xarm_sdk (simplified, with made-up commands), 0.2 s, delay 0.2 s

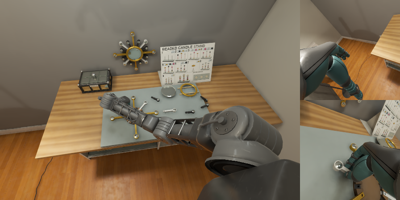R 544 -468 34, 0 2 -100, -25 -97 -2, 6, tips 15 35 125, 24 56 126, 6 56 126, -10 43 56. L 548 119 442, 0 0 -100, -100 0 0, 96, tips 15 12 123, 21 -106 124, 4 -106 125, -13 -107 122. Base. Head -68 54. Camera 188 -68 815, 22 -55 -81, -93 -38 0
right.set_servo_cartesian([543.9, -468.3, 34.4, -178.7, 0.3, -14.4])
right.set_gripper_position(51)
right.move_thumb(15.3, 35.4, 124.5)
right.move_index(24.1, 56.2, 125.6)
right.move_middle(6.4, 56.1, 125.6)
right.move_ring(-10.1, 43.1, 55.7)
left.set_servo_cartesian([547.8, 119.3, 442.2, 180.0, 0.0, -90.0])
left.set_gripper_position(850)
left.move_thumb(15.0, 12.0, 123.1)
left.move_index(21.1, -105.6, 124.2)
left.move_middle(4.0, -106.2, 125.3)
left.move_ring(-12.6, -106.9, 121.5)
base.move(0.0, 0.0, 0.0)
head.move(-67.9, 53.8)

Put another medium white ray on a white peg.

right.set_servo_cartesian([544.8, -467.2, 31.4, -181.0, 1.7, -14.4])
right.set_gripper_position(119)
right.move_thumb(15.1, 30.8, 124.4)
right.move_index(23.8, 61.0, 125.6)
right.move_middle(6.5, 60.6, 125.8)
right.move_ring(-10.0, 43.2, 55.8)
left.set_servo_cartesian([547.9, 119.1, 442.3, 180.0, 0.0, -90.0])
